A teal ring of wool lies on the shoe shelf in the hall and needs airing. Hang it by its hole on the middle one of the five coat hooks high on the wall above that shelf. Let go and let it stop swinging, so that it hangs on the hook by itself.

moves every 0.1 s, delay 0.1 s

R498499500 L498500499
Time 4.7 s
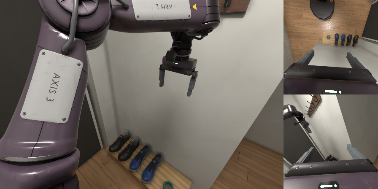C531 R627575260472507596591533524110e589588142 L532563358500600500423500563110e473500309 E539532

R498500500 L498501500
R498502499e502502501 L498503500e504505500
R498506499e502506501 L498506500e503508500
R498509500e502509501 L498509499e503511500
R498512500e502511501 L498512499e503514500
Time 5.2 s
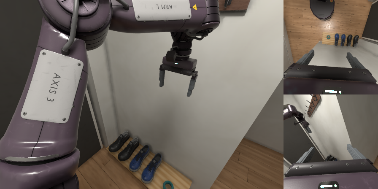C531 R627576260472507596591534524110e589589142 L533563358500600500423500563110e473500310 E539532

R498515500e502514501 L497516500e503518500
R498517500e502517501 L498519500e503520500
R498520499e502518501 L498521500e502521501
R499523499e501518500 L498523499e500522503
R499523500e501518500 L498524499e500522504
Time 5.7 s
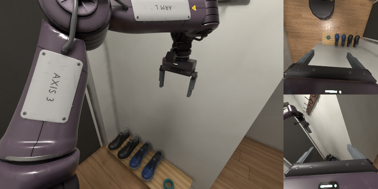C531 R627577260472507596591534524110e588589141 L532565358500600500423500563110e472500310 E539532

R498519500e502518501 L498521499e502521502
R498516500e502518501 L498518500e504520500
R498517499e502518501 L498517500e504520499
R498518499e502518500 L498518499e503520500
R498519500e502518500 L498519499e503521501
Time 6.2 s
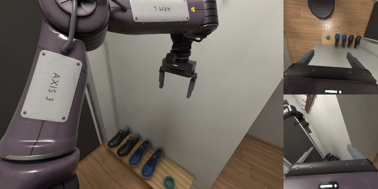C531 R627577260472507596591534524110e588588141 L532565358500600500423500563110e472500311 E539532

R498518500e502518501 L498519500e504521500
R498518500e502518501 L498519500e503520500
R499518500e502518501 L498519500e503520500
R498517499e502518501 L498518499e504520500
R498517499e502518500 L498518499e504520499
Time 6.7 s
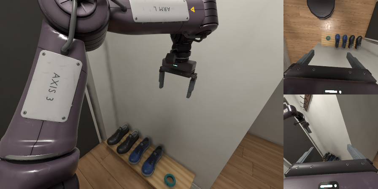C531 R627577260472507596591534524110e588589141 L532565358500600500423500563110e472501311 E539532

R498519500e502518500 L498520499e503521500
R499519500e502519501 L498520500e503521500
R498519500e502519501 L499519500e504521500
R498520500e501519500 L499520500e503521501
R498520499e501518500 L498521499e502521501
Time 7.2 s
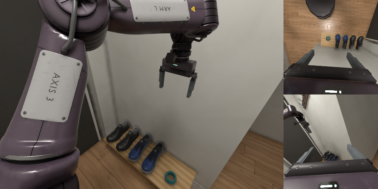C531 R627577261472507596591534524110e588589141 L532565358500600500423500563110e472501311 E539532

R499518499e502518501 L498519499e502521501
R499517500e502518501 L498518500e503520500
R498518500e502518501 L498519500e503520500
R498519500e501518500 L498519500e503521500
R498518499e502518500 L499518500e504521500
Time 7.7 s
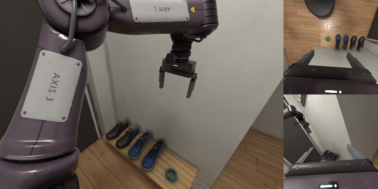C531 R627577260472507596591534524110e588588142 L532565358500600500423500563110e472500311 E539532

R498517499e502518501 L499518499e504520500
R499517500e502518501 L498518499e503520500
R499519500e502518501 L498520500e502521500
R498520500e501519500 L498521500e502521501
R498518500e501519501 L498519499e502520500
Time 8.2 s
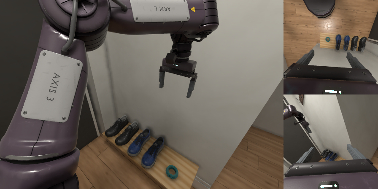C531 R627577260472507596591534524110e588589141 L532565358500600500423500563110e472501311 E539532

R499518500e502518501 L498519499e502520500
R499519499e502518500 L499519500e503521500
R498519499e501519500 L499519500e503521500
R498518500e502519501 L498519500e503521500
R499518500e502519501 L498519500e502521500
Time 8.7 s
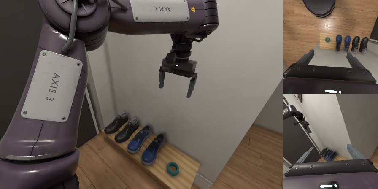C531 R627577260472507596591534524110e589589142 L532565358500600500423500563110e472501311 E539532

R499519500e502518501 L499519499e503521500
R498518500e501518500 L499519499e503521500
R498518499e501519500 L498519500e503521500
R499519499e501519501 L498520500e502521501
R499519500e502518501 L499519499e502520500
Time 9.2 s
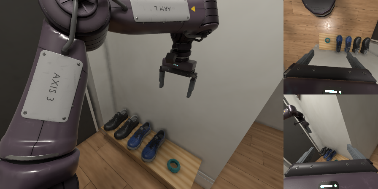C531 R627577260472507596591534524110e589589142 L532565358500600500423500563110e472501311 E539532

R499517500e502518501 L499518500e503519499
R498514500e502517501 L498515500e504519498
R498512500e502516501 L498512499e506518497
R499509500e502511501 L498509499e505513497
R499505499e502506501 L499506500e503507499
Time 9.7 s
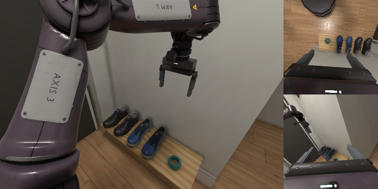C531 R627575261472507596591534524110e589588142 L532563358500600500423500563110e473500309 E539532

Le502503501
hold
hold
hold
R499500500 L499506500502504499500
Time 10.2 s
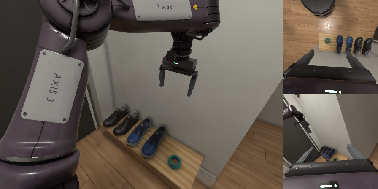C531 R627575260472507596591534524110e589588142 L533563358500600500423500563110e473500310 E539532

L499513500504508497500
L499518499505511496500e474504511
L500522499506514495500e473506510
L501523499507516495500e475508512
L501523499508516496500e477512515
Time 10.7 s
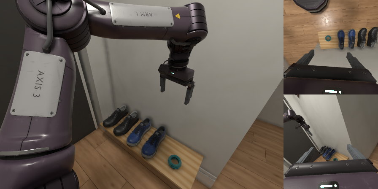C531 R627575260472507596591534524110e589588142 L533574358508599510439497579110e460503315 E539532

L501524498508516496500e479515517
L500525499508516497500e482517516
L500524499509515497500e484518516
L501524499509515497500e486519515
L501524499509516498500e488519514
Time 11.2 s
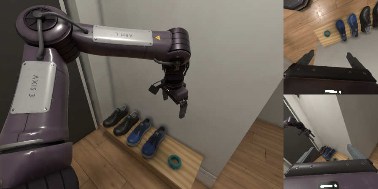C531 R627575260472507596591534524110e589588142 L534587357518596522465485593110e449512324 E539532

L500524499509515499500e490520514
L501524499509515499500e491520513
L501524499509515499500e492521512
L500524499509515500500e493521512
L500525499510515500500e494521511
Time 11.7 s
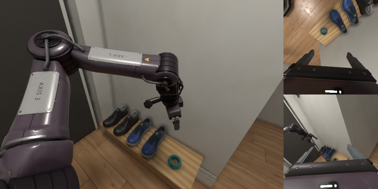C531 R627575260472507596591534524110e589588142 L535601357527591532493469595110e444523331 E539532

L501524498510515500500e495521510
L501524498510514501500e496523510
L501525499510514501500e497522509
L500525499510514502500e497521508
L501524499511514502500
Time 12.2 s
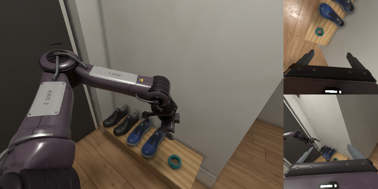C531 R627575260472507596591534524110e589588142 L536615356535584540520451585110e441535336 E539532

L501525498511514502500e499518505
L501525499511514503500e497519505
L501525499511513503500e499519505
L501525499511513503500e501519505
L501525498511513504500e499521504
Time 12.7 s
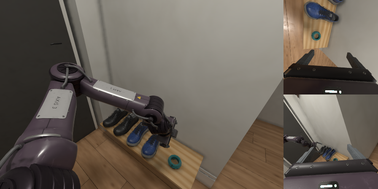C531 R627575260472507596591534524110e589588142 L538630356542577547544437564110e441545339 E539532

L501525499511513504500e499522504
L501525499511513504500e497523503
L501525499511512504500e499521503
L501525499512512505500e501519501
L501525499512512505500e501519500
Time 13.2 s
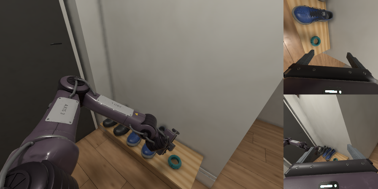C531 R627575260472507596591534524110e589588142 L539644355547570553562431537110e440556340 E539532

L502525499511512505500e502519501
L502525500511512506500e506516502
L502525500512512506500e510514502
L502525499512511506500e511515502
L502525499512511506500e512517501
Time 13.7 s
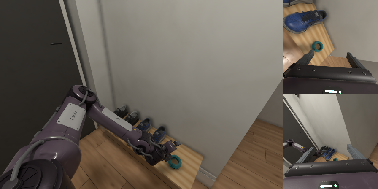C531 R627575260472507596591534524110e589588142 L540659355551564557575434506110e444566341 E539532

L502525500512511506500e515516501
L502524500511511507500e515517500
L502524500510511508500e514518499
L502525500510510508500e515518498
L502526500510510509500e514520497
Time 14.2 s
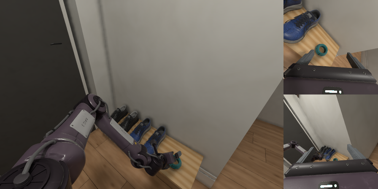C531 R627575260472507596591534524110e589588142 L542673355554560559582448477110e452575340 E539532

L502526501509510509500e512520496
L503525501509510509500e513518496
L503525501509510509500e513518495
L503525502509509510500e512518494
L503525502508509510500e511519493
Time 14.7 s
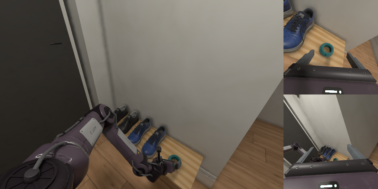C531 R627575260472507596591534524110e589588142 L544688356554559559584470454110e459586338 E539532

L504525502508510509500e510519492
L504524504509510509500e511520491
L505523505509509509500e511519490
L505522505508509509500e510518490
L504517504506507507500e508514491
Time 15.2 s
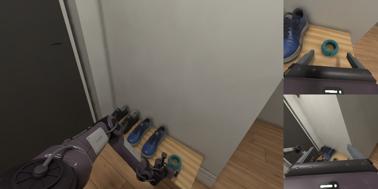C531 R627575260472507596591534524110e589588142 L547701359554560559577494436110e465596333 E539532

L503511503504505505500e505510494
L501505503e502507496
L500502501501501500500e499505497
Le499503498
hold
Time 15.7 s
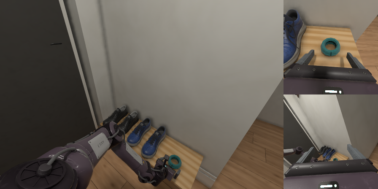C531 R627575260472507596591534524110e589588142 L548705360555559559573500432110e465600331 E539532

hold
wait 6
L503503505
L508507511
L513512516
L517516519
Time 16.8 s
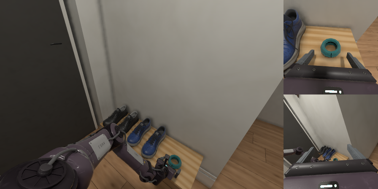C531 R627575260472507596591534524110e589588142 L550708363555559559573500432110e469603328 E539532

L518518520
L517518519500499500497
L513514515
L509509510
L504504506
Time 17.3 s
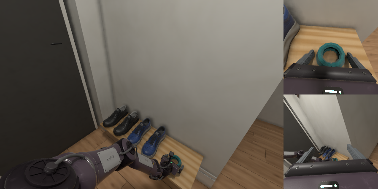C531 R627575260472507596591534524110e589588142 L559717373554559560574500433110e482613315 E539532

hold
L499499500500500500497
hold
L500499500500500500497
hold
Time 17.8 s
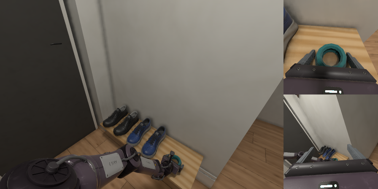C531 R627575260472507596591534524110e589588142 L560718374554560559574500433101e483613314 E539532

L499499499500500500497
hold
L500498500500500500497
hold
hold
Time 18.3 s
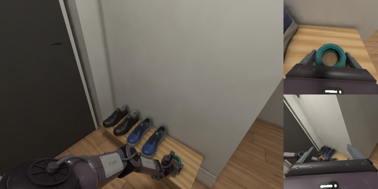C531 R627575260472507596591534524110e589588142 L560718374554560559574500433096e483613314 E539532

L499499500500500500497
hold
hold
L499499499500500500497
hold
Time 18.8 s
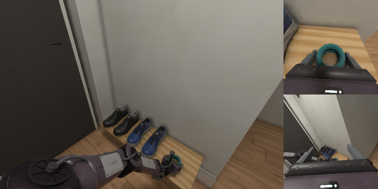C531 R627575260472507596591534524110e589588142 L560718374554560559574500433093e483613314 E539532

hold
L499499500500500499497
hold
hold
L499487500500500500497
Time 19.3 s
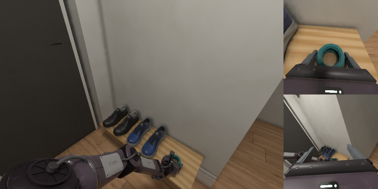C531 R627575260472507596591534524110e589588142 L560718374554560559574500433089e483613314 E539532

L498474499
L496462500501500500500
L494454497501501500497
L492450497
L491451496500500499500e474465524
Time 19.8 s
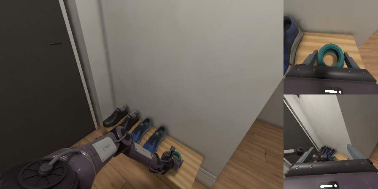C531 R627575260472507596591534524110e589588142 L558700373554559560574501432086e469596332 E539532

L490451496500500499497
L488451496500500499500
L488451495501500499500
L488452495501500499497
L487452495
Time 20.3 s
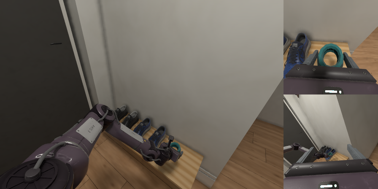C531 R627575260472507596591534524110e589588142 L552675371555558560574500433083e456582339 E539532

L486453495
L486452494500500500497e471476499
L485452494e471476497
L485453494501500499500
L485455494501500499497
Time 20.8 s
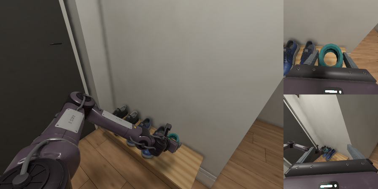C531 R627575260472507596591534524110e589588142 L544647367555557560574500432080e435567338 E539532

L487463496
L491473497
L496486499500500500497
L498496500
L499499500
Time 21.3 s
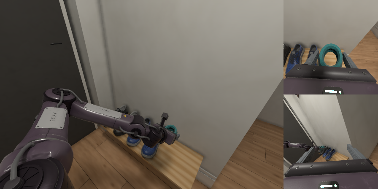C531 R627575261472507596591534524110e589588142 L540632365556557561574500432077e427563336 E539532

hold
L499499500500500500497 E500498
E497481
E492452
E486420
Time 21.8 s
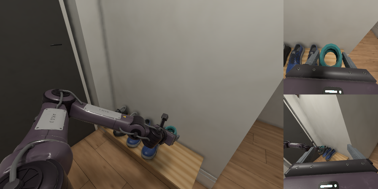C529 R627576261472507596591534525110e590589142 L539633365555557561574500433075e426564335 E539529

L500499499500500500497 E483398
E482395
L499499500 E485412
E491445
L499500500500500499497
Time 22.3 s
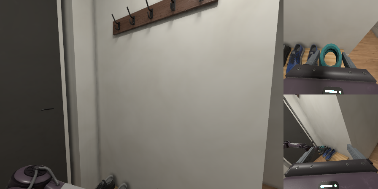C500 R624587272464507593589534532110e596600151 L528644369550557565579500439073e418575330 E534500

hold
hold
hold
L499499499
hold
L499499500501500500497
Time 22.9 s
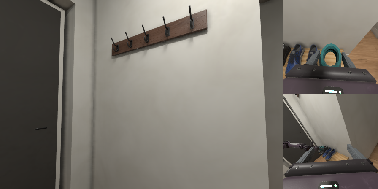C497 R624588273464507593588534532110e597602152 L527645369550557565580500439071e417577329 E533497

R499497499 L499497500
R499494499e501493500 L499494499e503493502
R499490500e501488500 L500490499e503488502
R499487500e501485501 L500487499e502487501
R499484499e501483501 L499484500e502485501
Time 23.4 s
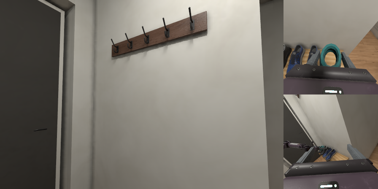C497 R624588273463507593588534532110e597601152 L527645369550556566580500439070e417576330 E533497

R499481499e501481500 L499481500e501482501
R499477499e502481501 L499478499e501482500
R499475500e502481502 L499476499e500481500
R499477500e502480501 L499477500e501481500
R499482499e501481500 L499481500e502483501
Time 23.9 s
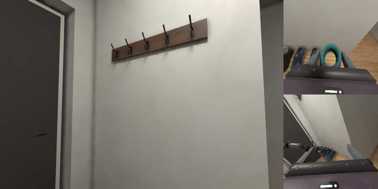C497 R624586273464507593589533532110e597601152 L527643369550556566580500439070e417576329 E533497

R499484499e500483501 L499484500e502484501
R499482499e500481501 L499483500e502482501
R499479500e501478500 L499479500e502480501
R498481500e501480500 L499481499e502482501
R498482499e501482501 L499482499e502483501
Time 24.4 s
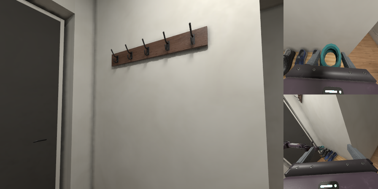C497 R624587273463507593589534532110e597601152 L527643369550556566580500439070e417576329 E533497

R499480499e501481501 L499481499e501482501
R499480499e501480501 L499480500e501482501
R499481499e501480501 L499481500e502481501
R499481500e501479501 L499481500e502481501
R499479500e501478501 L499479499e502480501
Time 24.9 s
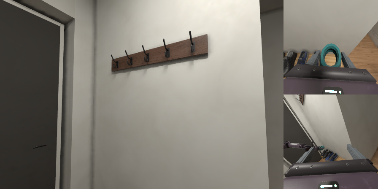C497 R624587273463507593588534532110e597601152 L527644369550556566580500439070e417576329 E533497

R499477499e501478501 L499477499e501479501
R499478499e501478500 L499478499e502479501
R499480499e501479500 L499480500e502481501
R499481499e501480501 L500480500e502482501
R499479499e501479501 L499479500e502480501
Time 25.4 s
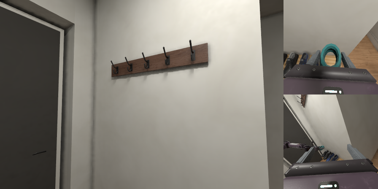C497 R624587273463507593589534532110e597601152 L527644369550556566580500439070e417576329 E533497

R498479500e501479501 L499479499e502480501
R498478500e501479501 L499479499e501480501
R499478499e501478501 L499478499e501480501
R499478499e501477500 L499478500e502479501
R499480499e501478500 L499480500e502480501
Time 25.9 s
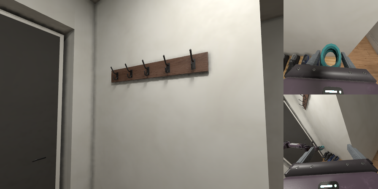C497 R624587273464507593589534532110e597601152 L527644369550556566580500439070e417576329 E533497

R499480499e501479501 L499480499e502481501
R499478499e501479501 L499478499e501480501
R498478499e501479501 L499479500e502480501
R498479499e501478501 L499479500e502480501
R499478500e502477500 L498478499e502479501
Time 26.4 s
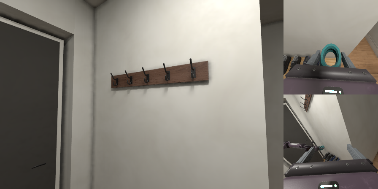C497 R623587273463507593588534532110e597602152 L527644369550556566580500439070e417576329 E533497

R499481500e502480500 L499481499e502482501
R498483499e501483501 L499484499e502484501
R499481499e501482501 L499482500e502483501
R499482499e501481501 L499481500e501483501
R499483499e501480501 L498482499e502482501
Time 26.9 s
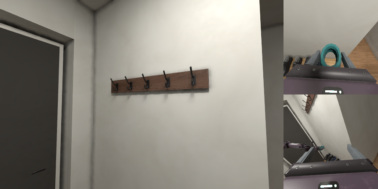C497 R624587273463507593589534532110e597601152 L527643369550556566580500439070e417576329 E533497

R499484499e500480500 L498484499e503482501
R498487499e500482500 L499487500e503485502
R498491499e501488501 L499492500e503490502
R499495500e502494501 L499496499
R499497500
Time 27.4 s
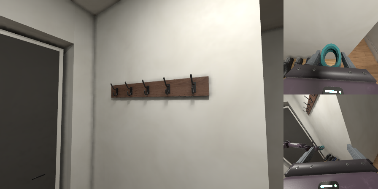C497 R624589273464507593588534532110e597601151 L527646369550556566580500439070e417576329 E533497

hold
hold
hold
L498486500
L497473500
L496461501
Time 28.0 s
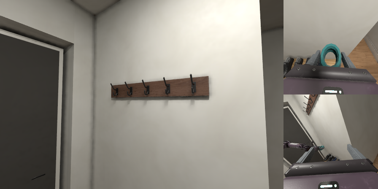C497 R623588273464507593588534532110e596601151 L526641369550556566580500439070e415575328 E533497

L496453502
L495449504
L494448504
L493448506503499498500
L493448507506498497500e496487496
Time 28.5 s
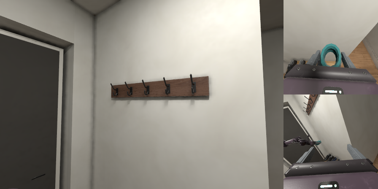C497 R623588273463507593588534532110e596601151 L524615371551555566580500439070e411569326 E533497

L493447507507498496500
L492447508507498495500
L491448509507498495500
L492448509508498495500
L491448510508498495500
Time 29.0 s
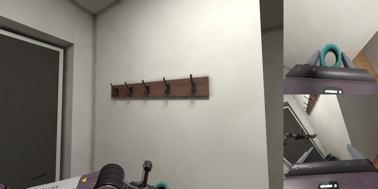C497 R623588273463507593588534532110e597601151 L520586376552541575582501442070e408565323 E533497

L490448511508498496500
L489449511508499496500
L489449511508499495500e497492496
L488449512508498495500
L488449513508498495500
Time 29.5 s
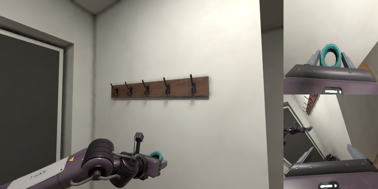C497 R624588273463507593588534532110e597601151 L515558383553525581584502445070e406562321 E533497

L488450513508498495500
L487450514508499495500
L487451515507499495500
L486451515507498495500
L486451516508498495500
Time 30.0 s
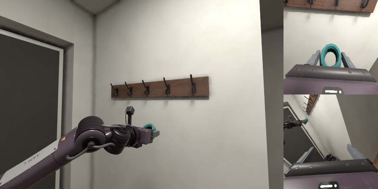C497 R624588273464507593589534532110e597601151 L509533390552510585585502448070e407560320 E533497

L486452517508498495500
L486452518508498495500e505492502
L486452519508498495500e506490502
L485452520508498495500e508490503
L486453520508499495500
